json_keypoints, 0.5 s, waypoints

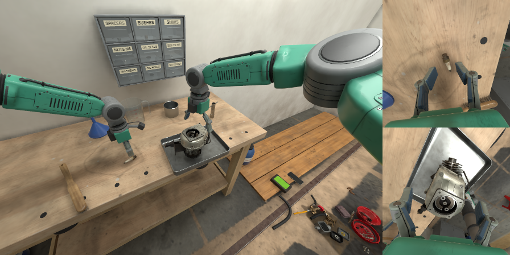R 599 -21 1045, 0 0 -100, -67 -74 0, 116. L 535 288 950, 0 0 -100, -84 -54 0, 42. Base. Head 0 40. Camera 125 9 1430, 76 0 -64, 0 -100 1
{"right": {"points": [599.6, -21.0, 1164.8, 644.8, 29.2, 1044.6, 553.4, -71.4, 1045.0]}, "left": {"points": [535.4, 288.3, 1070.3, 509.2, 271.0, 950.4, 560.9, 304.5, 950.2]}, "base": [0.0, 0.0, 0.000], "head": [0.000, 0.699]}

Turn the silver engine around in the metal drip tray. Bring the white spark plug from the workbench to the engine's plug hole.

{"right": {"points": [597.7, -24.7, 1127.3, 642.8, 26.2, 1007.3, 552.6, -75.6, 1007.3]}, "left": {"points": [534.9, 287.0, 1025.7, 509.6, 267.9, 905.9, 557.9, 306.2, 905.5]}, "base": [-0.1, -0.1, 0.000]}
